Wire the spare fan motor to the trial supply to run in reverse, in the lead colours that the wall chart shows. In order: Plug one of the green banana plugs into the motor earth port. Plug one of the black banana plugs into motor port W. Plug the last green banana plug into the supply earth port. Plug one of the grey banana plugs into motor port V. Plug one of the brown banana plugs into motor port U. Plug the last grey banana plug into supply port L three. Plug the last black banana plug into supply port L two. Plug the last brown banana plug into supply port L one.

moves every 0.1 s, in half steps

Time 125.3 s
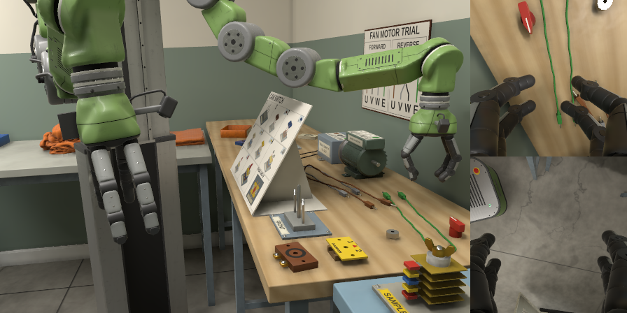C514 R465545371509600497542493409126t518426647i518574647m482574647r482426647e425505440 L611568470499600499402500521040t518533647i518477647m482477647r482523647e542506506

L505528521502486499500t500487500i500505500m500505500r500495500
L501524512502490499500t500494499i500502499m500502499r500498499
L499512506502494499500t500490497i500518494m500518494r500482494
L497504502t500497500i500502500m500502500r500499500
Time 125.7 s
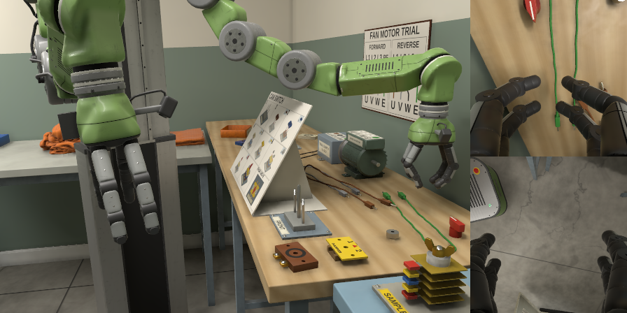C514 R465545371509600497542493409126t518426647i518574647m482574647r482426647e425505440 L611572473500600500401500514018t518521645i518487644m482487644r482513644e542508507

Lt500495499i500507498m500507498r500493498
Lt500485495i500516493m500516493r500484493
Lt500499500i500495501m500495501r500505501 B499500500
Lt500503502i500491503m500491503r500509503 B492505500
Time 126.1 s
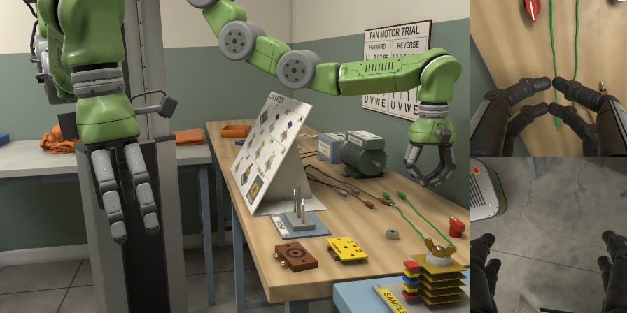C514 R465545371509600497542493409126t518426647i518574647m482574647r482426647e425505440 L611573473500600500401500514005t518513644i518492643m482491643r482510643e542508507

B478512500
B465519500
B460522500
B462521501
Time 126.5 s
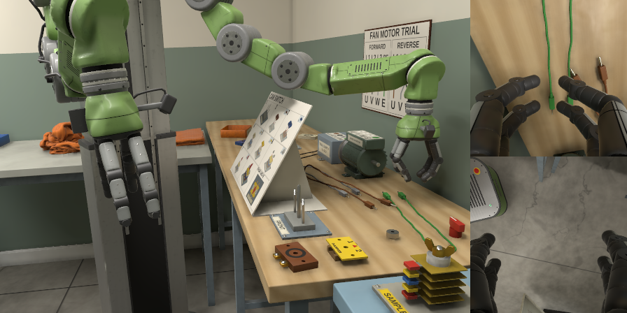C514 R462545388510599497542493409126t518426647i518574647m482574647r482426647e423505454 L609572489500600500401500514021t518519647i518482646m482482646r482519646e539508521

B472516501
B487507500
hold
hold
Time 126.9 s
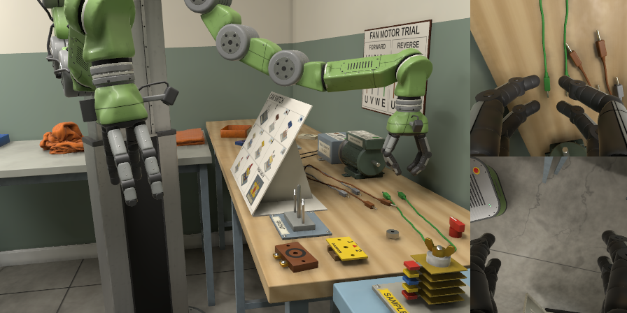C514 R462544396509599496542492410126t518426647i518574647m482574647r482426647e423505462 L608572497500600499401500514022t518519647i518482646m482482646r482519647e539507529

hold
hold
hold
hold
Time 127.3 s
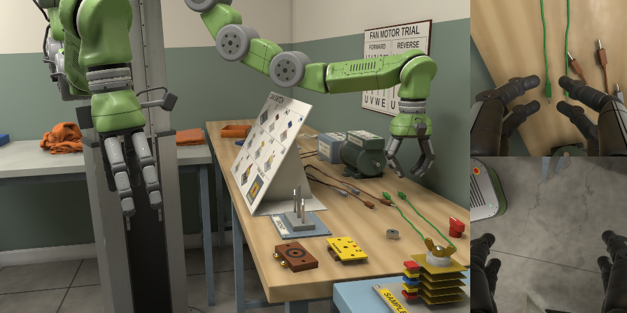C514 R462545393510599497542493409126t518426647i518574647m482574647r482426647e422505462 L608572494500600500401500514022t518519647i518481646m482481646r482519647e539508529

hold
hold
hold
hold
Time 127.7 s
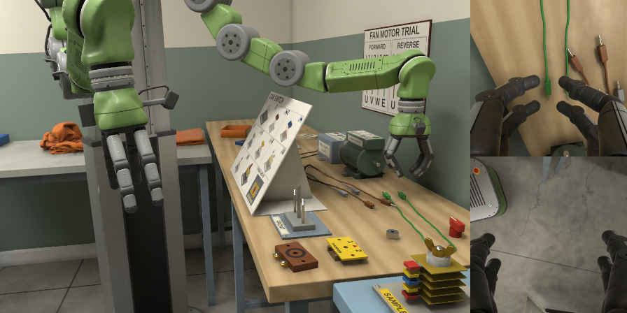C514 R462545393509600497542493409126t518426647i518574647m482574647r482426647e423505462 L609573495500600500401500514022t518519647i518481646m482481646r482519647e539507529

L497518500500506500500
L499538506500512500500
L498552507500516500500
L498554504500514500500
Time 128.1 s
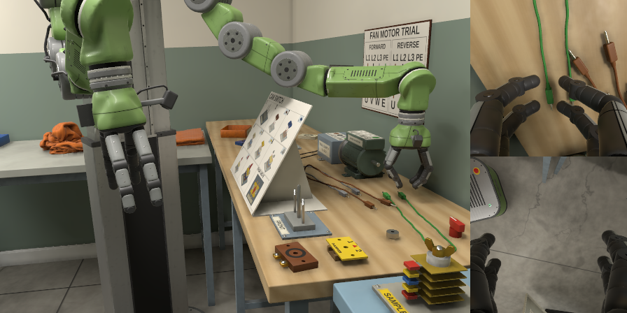C514 R462545394509599497542493409126t518426647i518574647m482574647r482426647e422505462 L609581495499600501403499523022t518519647i518481647m482481647r482519647e540508529

L497546500500508500500
L499530498499504498500
L497512500
hold
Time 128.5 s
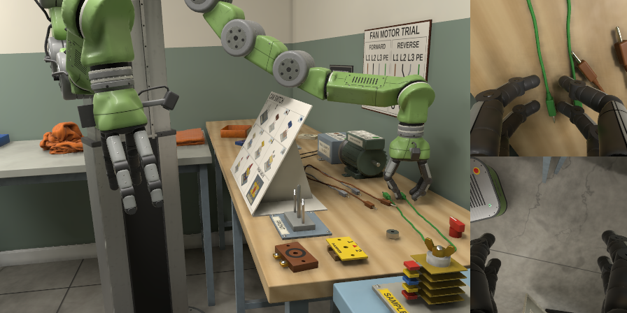C514 R462545393509600497542493409126t518426647i518574647m482574647r482426647e422505462 L609587495500600500403500526022t518519647i518481647m482481647r482519647e541507528

L497496502
hold
hold
L499502498
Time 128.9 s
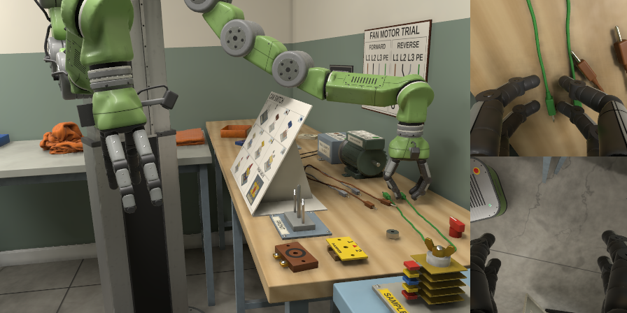C514 R462545394509599497542493409126t518426647i518574647m482574647r482426647e422505462 L609587495500600500403500526022t518519647i518481647m482481647r482519647e541508528

L496504495
L496506498
L497508502500498500500
L498508504
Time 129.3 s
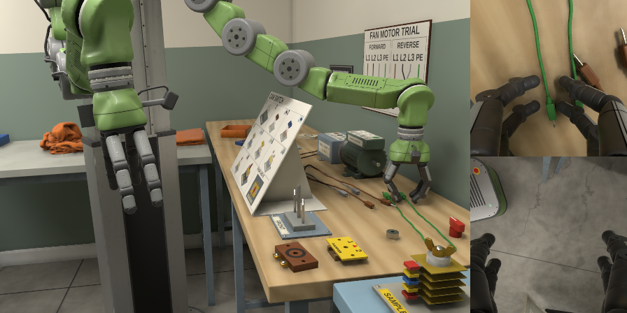C514 R462545393509600497542493409126t518426647i518574647m482574647r482426647e422505462 L609589494500600500403500525022t518519647i518481647m482481647r482519647e542507528

L497508502
hold
hold
L497498500500496500500
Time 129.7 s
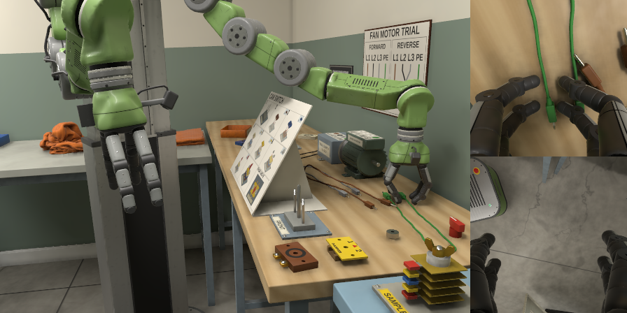C514 R462545393509599497542493409126t518426647i518574647m482574647r482426647e422505462 L609590494500600500403500525022t518519647i518482646m482481646r482519647e542507528

L499496498500490500500m500499500
L497498500500490500500i500499500
L497500502500494500500
hold
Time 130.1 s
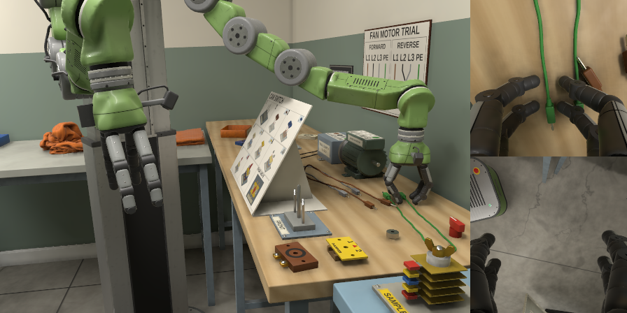C514 R462545393509600497542493409126t518426647i518574647m482574647r482426647e422505462 L609590494500600500402500519022t518519647i518481646m482481646r482519646e542506527

hold
hold
L497494500
L499490498
L500490500
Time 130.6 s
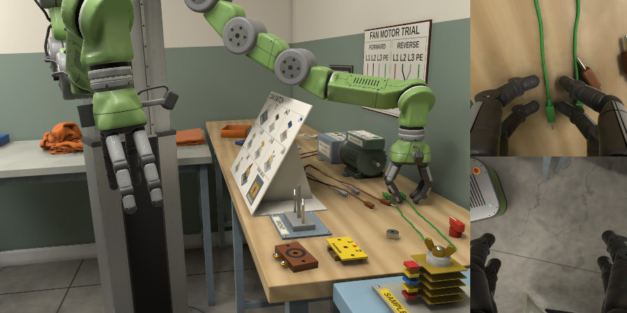C514 R462545393509600497542493409126t518426647i518574647m482574647r482426647e422505462 L609589494500600500402500519022t518519647i518481646m482481646r482519647e542506527

L496496505
L495502506
L497506502
hold
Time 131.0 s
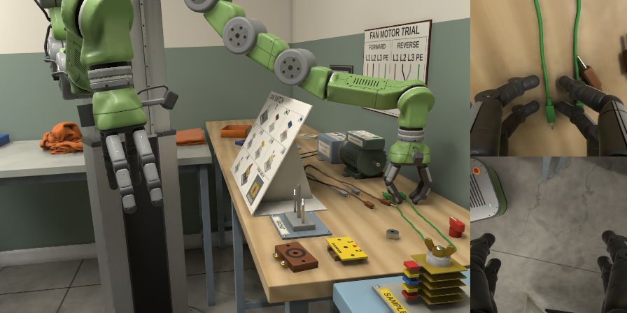C514 R462545393509599497542493409126t518426647i518574647m482574647r482426647e422505462 L609590494500600500402500519022t518519647i518481646m482481646r482519647e542506527

hold
L497500502
hold
Lt500497500i500502500m500502500r500497500
L496500505t500495500i500504500m500504500r500495500
L496500508t500495500
L496500508t500495500i500504500m500504500r500495500
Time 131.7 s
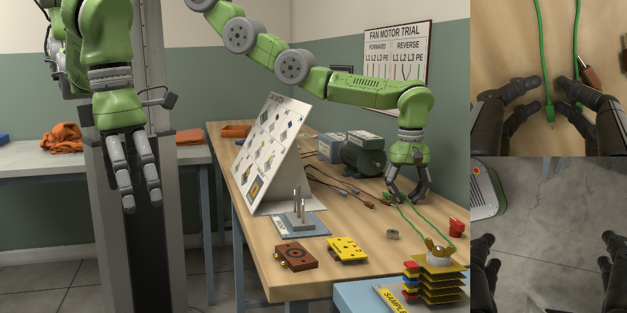C514 R462545393509600497542493409126t518426647i518574647m482574647r482426647e422505462 L609590495500600500402500519015t518515647i518484646m482484646r482515646e542507528

Lt500495500i500504500m500504500r500495500
L498500504502498499500t500495500i500504500m500504500r500495500
L497496502502500499500t500495500i500504500m500504500r500495500
L494476499502504499500t500495500i500504500m500499500r500500499
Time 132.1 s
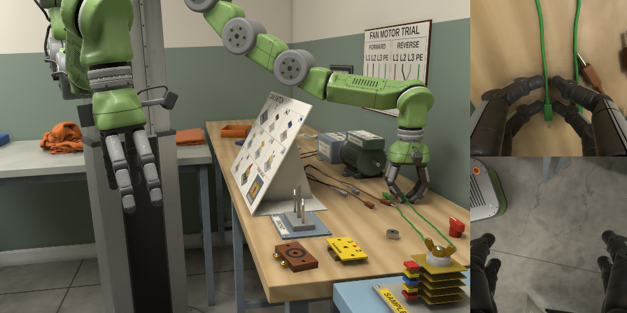C514 R462545393509600497542493409126t518426647i518574647m482574647r482426647e422505462 L609590495500600501402500518006t518509647i518488646m482486647r482512647e542507528

L490448500503512500500t500495500i500504500r500500499
L483410510507524500500t500495500i500505500
L472388523514538499500t500495500i500505500
L469390532518546501500t500494500i500506500m500501500
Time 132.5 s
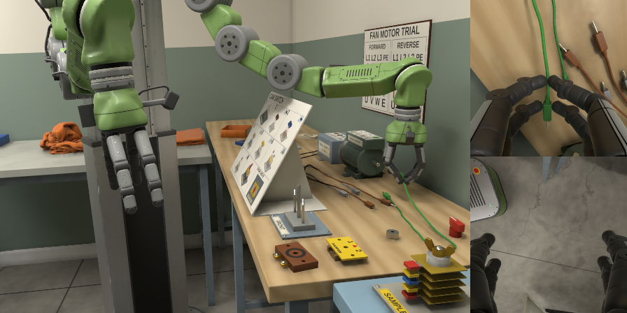C514 R462545393509600497542493409126t518426647i518574647m482574647r482426647e422505462 L606574497501600506406499535000t518506648i518490647m482485647r482512646e536510529

L470404537521550505500i500507499
L474420539522552506500t500496499i500506499
L477434539523552508500t500481489i500526486m500523490r500478490
L478444541523552511500t500467477i500544467m500541473r500460473
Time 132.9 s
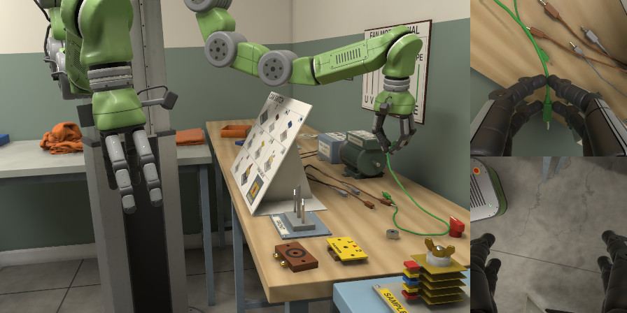C514 R462545393509600497542493409126t518426647i518574647m482574647r482426647e422505462 L601557505503598519425490565000t518504649i518490649m482487646r482511646e531506530

L479448543523550511500t500458465i500554448m500550457r500450457
L479452543524550512500t500460467i500552450r500452458
L479456543525550514500t500462468m500549458
L481460541523550515500m500549459
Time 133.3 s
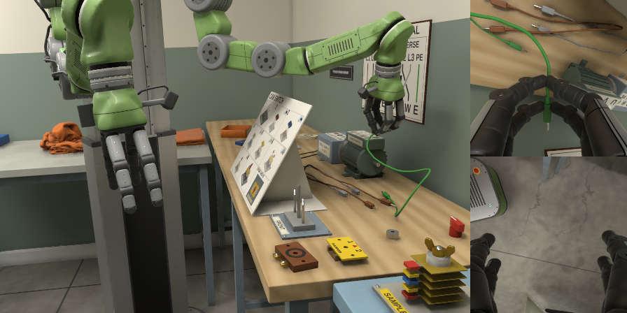C514 R462545393509600497542493409126t518426647i518574647m482574647r482426647e422505462 L597547514506594533455473585000t519501647i518492648m482488646r482509645e527500532

L482464540525550517500
L484466542526548518500
L485468541525546521500
L484470539525546521500
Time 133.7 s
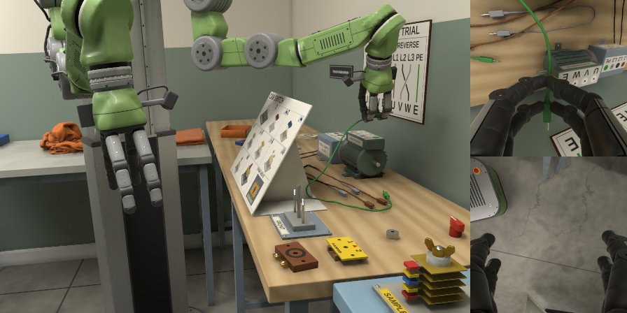C514 R462545393509600497542493409126t518426647i518574647m482574647r482426647e422505462 L594539523508588546491454588000t519501646i518492648m482488646r482509645e523494533

L486472538527544523500
L486472538525544524500
L487474537525542527500
L487476537526540528500e490490503
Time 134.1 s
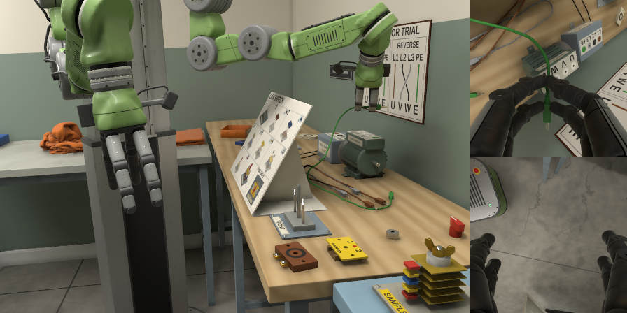C514 R462545393509600497542493409126t518426647i518574647m482574647r482426647e422505462 L591533531511580559527441576000t519501646i518492648m482488646r482509645e519489535

L489480535526540528500e491502502
L490482534527538530500e491506502
L492482533528538531500e493504500
L494484532526536533500e496506501
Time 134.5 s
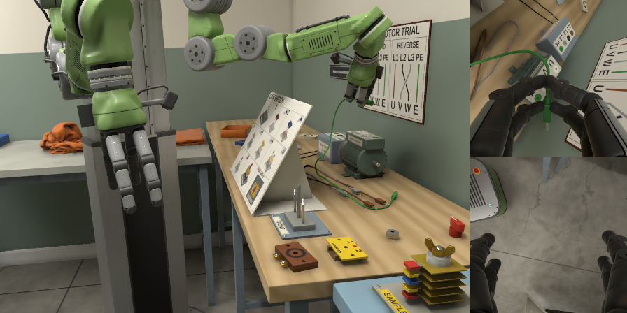C514 R462545393509600497542493409126t518426647i518574647m482574647r482426647e422505462 L589530537512572568556438555000t519501646i518492648m482488646r482509645e516490536

L494488529526534535500e497510500
Re500500497 L496492528527532537500e500514500
Re502496499 L500496527527532537500e502516499
L505500526526530538500e505514496
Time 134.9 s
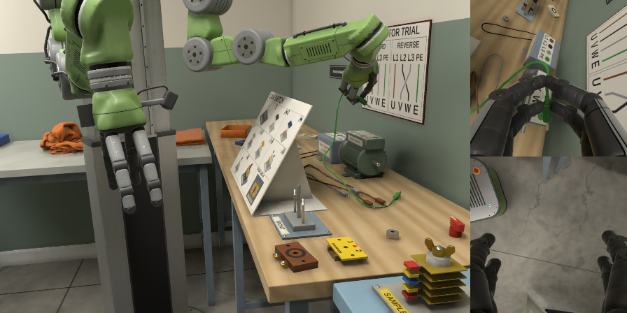C514 R462545393509600497542493409126t518426647i518574647m482574647r482426647e422504462 L589527544514560579584451523000t519501646i518492648m482488646r482509645e515493536

L509504523527528540500
L517512520527526540500
L526522518528526541500
L544542512526524543500
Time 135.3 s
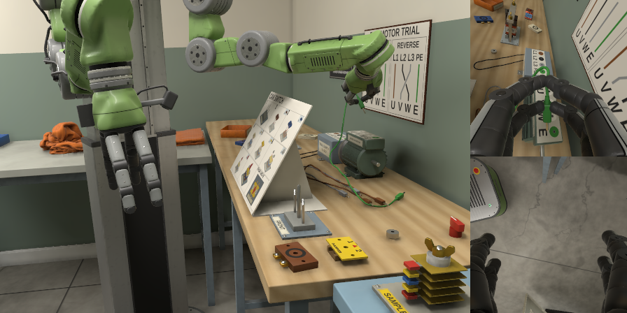C514 R462545393509599497542493409126t518426647i518574647m482574647r482426647e422504462 L593530549514547587597476498000t519501646i518492648m482488646r482509645e519494535

L561558505524520539500
L562556499516514528500
L550546498507508517500
L526526498
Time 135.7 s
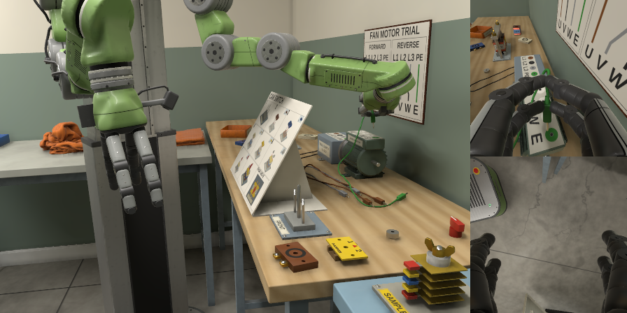C514 R462545393509600497542493409126t518426647i518574647m482574647r482426647e422504462 L605541549512538592599500487000t519501646i518492648m482488646r482509645e532496529

L507508500
L497498502498502497500
hold
hold
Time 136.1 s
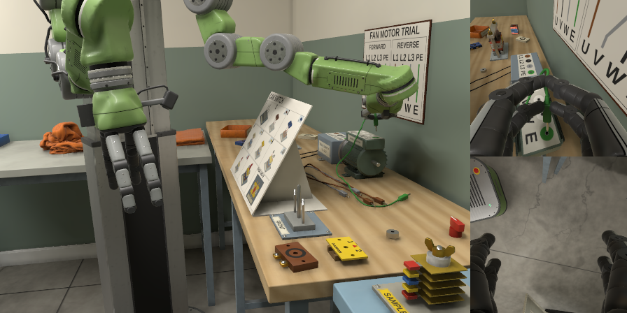C514 R462545394509599497542493409126t518426647i518574647m482574647r482426647e422504462 L606542549513539591599500485000t519501646i518492648m482488646r482509645e533496529

hold
hold
Lt500479484i500537473
Lt500512499i500498497
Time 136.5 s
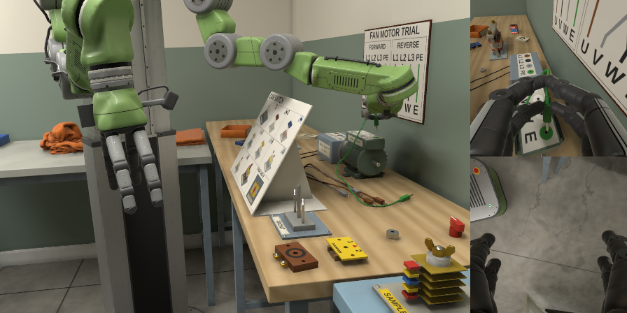C514 R462545393509600497542493409126t518426647i518574647m482574647r482426647e422504462 L607542549514539591599500485000t519501646i518492648m482488646r482509645e533496529

Lt500519500i500490499
Lt500520502
Lt500513502i500485502
hold
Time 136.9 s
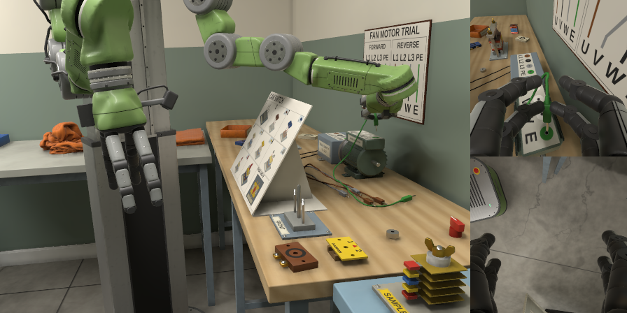C514 R462545393509599497542493409126t518426647i518574647m482574647r482426647e422504462 L606542549514539591599500485022t519521647i518483646m482488646r482509645e533496529

hold
hold
hold
hold
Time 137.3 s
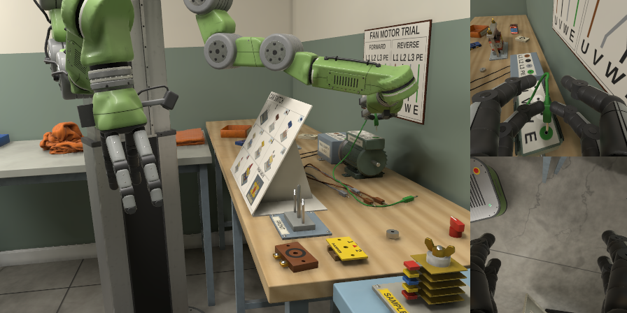C514 R462545393509600497542493409126t518426647i518574647m482574647r482426647e422504462 L607542549514539591599500485029t519522647i518477647m482488646r482509645e533496529

hold
L497498502
hold
L497498502
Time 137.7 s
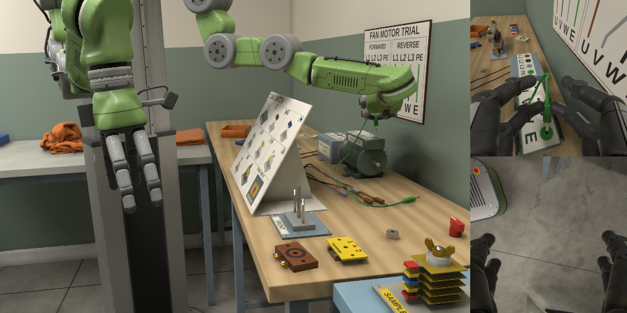C514 R462545393509600497542493409126t518426647i518574647m482574647r482426647e422504462 L606542549514539591599500485029t519522647i518477647m482488646r482509645e533496529

hold
hold
hold
L498506504
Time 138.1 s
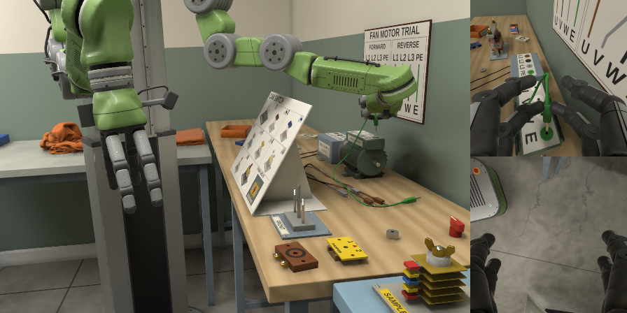C514 R462545393509600497542493409126t518426647i518574647m482574647r482426647e422504462 L606542549514539591599500485029t519522647i518477647m482488646r482509645e533497529

L499512508501500502500e501512502
L500514510500502503500
L499516508
L499514506
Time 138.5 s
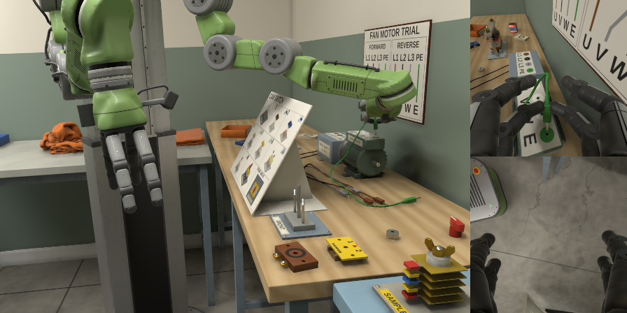C514 R462545393509600497542493409126t518426647i518574647m482574647r482426647e422505462 L607546551514539591599501485029t519522647i518477647m482488646r482509645e533499530

L497514502
L496510501
L496506498
L495506496
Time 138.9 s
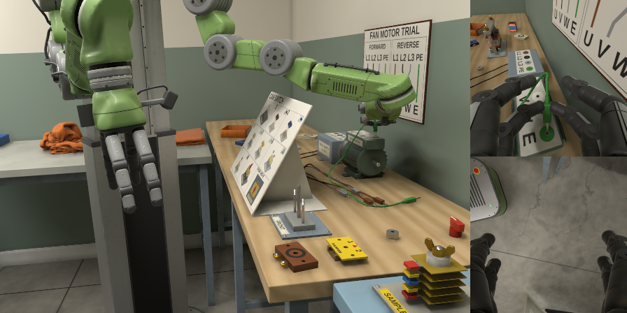C514 R462545393510599497542493409126t518426647i518574647m482574647r482426647e422505462 L607547551514539591599501485029t519522647i518477647m482488646r482509645e533500529

L495508494
L497510492
L496514491
L495514489
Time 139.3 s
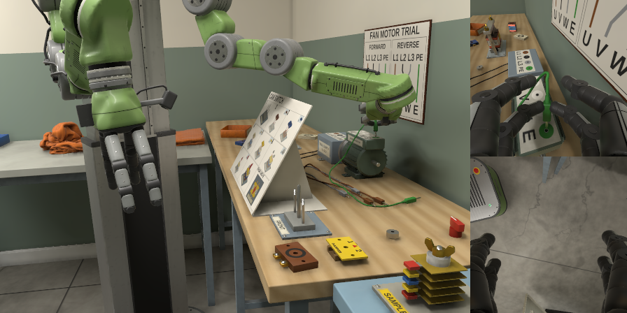C514 R461545394510599497542493409126t518426647i518574647m482574647r482426647e423505462 L607547550514538591599500484029t519522647i518477647m482488646r482509645e534500528

L493512488
L494512485
L494514485
L497506485
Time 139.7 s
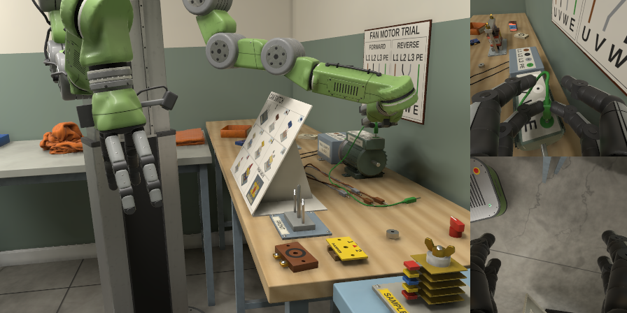C514 R462545393509600497542493409126t518426647i518574647m482574647r482426647e423505462 L606548546514538591599501484029t519522647i518477647m482488646r482509645e534499527

L495504489
L495504494
L495504496
hold
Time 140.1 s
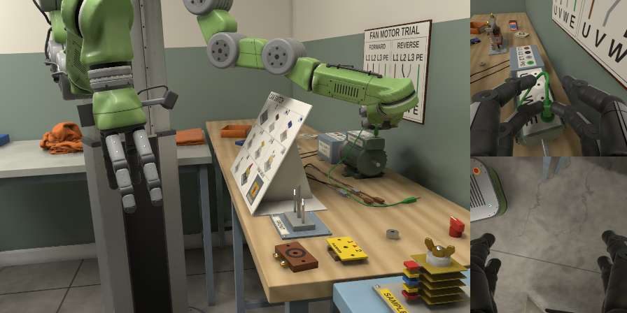C514 R462545394509599497542493409126t518426647i518574647m482574647r482426647e422505462 L606549545514539591599501485029t519522647i518477647m482488646r482509645e534499526

hold
hold
L497508500
Re500498497 L497516500e505514496
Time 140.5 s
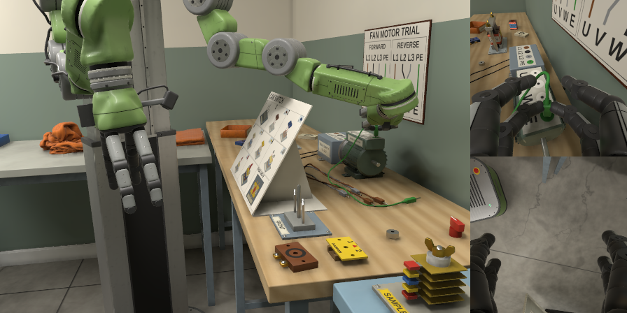C514 R462545393509599497542493409126t518426647i518574647m482574647r482426647e423505462 L606550545514538591599501485029t519522647i518477647m482488646r482509645e535500526

L497524500
L496528501
L497526502
L498528504
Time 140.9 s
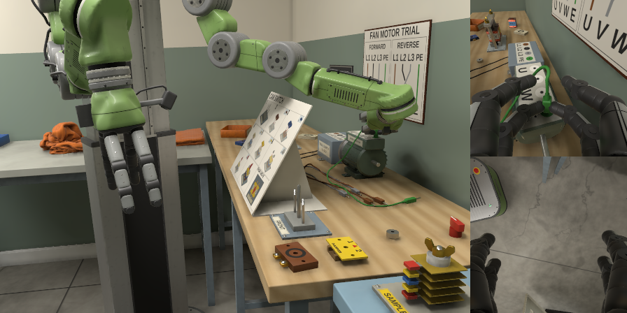C514 R461545393510599497542493409126t518426647i518574647m482574647r482426647e422505462 L606552545514538591599500484029t519522647i518477647m482488645r482508645e535502525

L496532505
L498530504
Le497530502
L496518505
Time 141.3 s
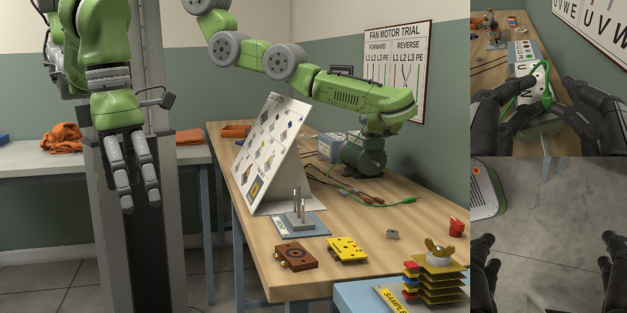C514 R461545393510599497542493409126t518426647i518574647m482574647r482426647e423505462 L606554544514539591599500484029t519522647i518477647m482488646r482508644e536503525

L496502505e491516504
L496488505e491506504
L498486504e494500502
L497486502e500496500
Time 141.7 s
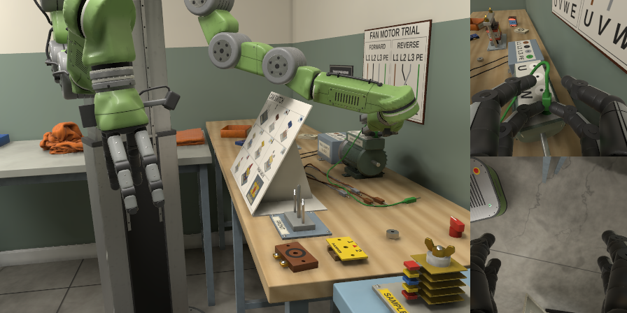C514 R462545393509600497542493409126t518426647i518574647m482574647r482426647e422504462 L606554545513539591599502485029t519522647i518477647m482488646r482508644e534505526

Le503498498
hold
hold
hold
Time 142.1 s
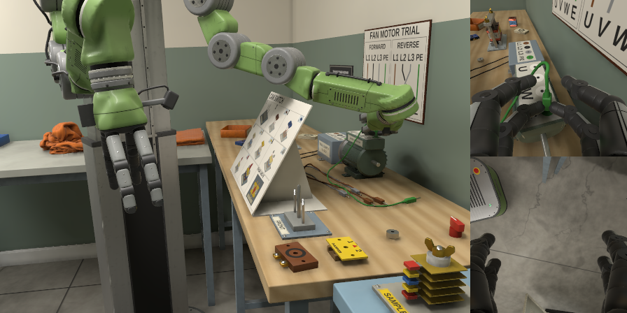C514 R462545393509600497542493409126t518426647i518574647m482574647r482426647e422504462 L606553545514539591599501485029t519522647i518477647m482488646r482509644e534505526

Lt500515500i500484500m500525486r500477486
Lt500535499i500476502m500490498r500509498
Lt500534499i500476501r500509498
Lt500524499i500476499m500490498r500510498
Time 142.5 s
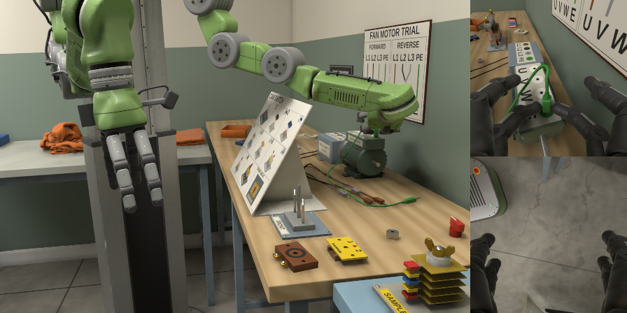C514 R462545393509600497542493409126t518426647i518574647m482574647r482426647e422504462 L606552545514539591599501485078t519551647i518457649m482483644r482513643e534505526

Lt500514499i500479498m500490500r500513500
Lt500509500i500483498m500498502r500506503
Li500489499m500502503r500501504
hold
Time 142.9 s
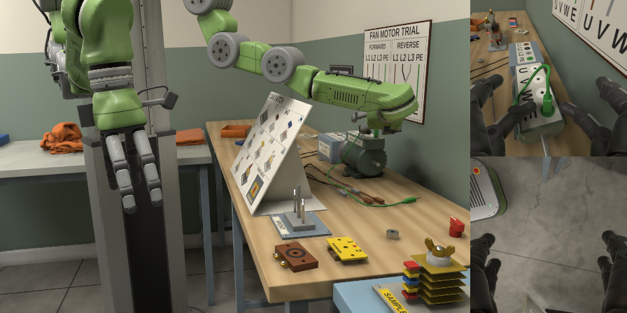C514 R462545393509600497542493409126t518426647i518574647m482574647r482426647e422504462 L606552545514539591599501485115t519566647i518435647m482477646r482522646e534505526

Lm500504501
hold
Lr500499500
hold
L497498500t500491500i500502500r500499500
